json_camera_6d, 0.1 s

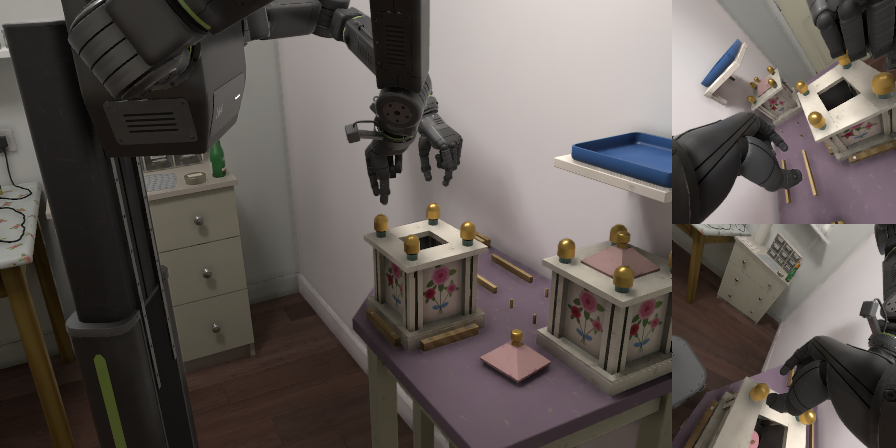R 74 -51 983, 7 92 38, -23 -35 91, 17, tips 13 19 105, 13 60 105, 5 36 62, -8 34 55, -18 33 50. L 189 -86 1093, 5 92 38, -62 -27 73, 17, tips 13 -18 105, 12 -60 106, 5 -36 62, -8 -34 56, -18 -33 50. Base. Camera 555, -6 -93 -37
{"right": {"position": [0.074, -0.051, 0.983], "rotation": [-0.971, 0.148, -0.188, -0.229, -0.351, 0.908], "gripper": 0.017, "thumb": [0.013, 0.019, 0.105], "index": [0.013, 0.060, 0.105], "middle": [0.005, 0.036, 0.062], "ring": [-0.008, 0.034, 0.055], "little": [-0.018, 0.033, 0.050]}, "left": {"position": [0.189, -0.086, 1.093], "rotation": [-0.781, 0.277, -0.559, -0.622, -0.272, 0.734], "gripper": 0.017, "thumb": [0.013, -0.018, 0.105], "index": [0.012, -0.060, 0.106], "middle": [0.005, -0.036, 0.062], "ring": [-0.008, -0.034, 0.056], "little": [-0.018, -0.033, 0.050]}, "base": [0.000, 0.000, 0.000]}

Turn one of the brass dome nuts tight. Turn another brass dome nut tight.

{"right": {"position": [0.075, -0.039, 0.987], "rotation": [-0.902, 0.217, -0.373, -0.426, -0.314, 0.848], "gripper": 0.017, "thumb": [0.012, 0.018, 0.104], "index": [0.013, 0.060, 0.105], "middle": [0.005, 0.036, 0.062], "ring": [-0.008, 0.034, 0.056], "little": [-0.018, 0.033, 0.051]}, "left": {"position": [0.179, -0.068, 1.059], "rotation": [-0.628, 0.331, -0.704, -0.776, -0.197, 0.600], "gripper": 0.017, "thumb": [0.013, -0.018, 0.105], "index": [0.013, -0.060, 0.106], "middle": [0.005, -0.036, 0.062], "ring": [-0.008, -0.034, 0.056], "little": [-0.018, -0.033, 0.050]}, "base": [0.000, 0.000, 0.000]}
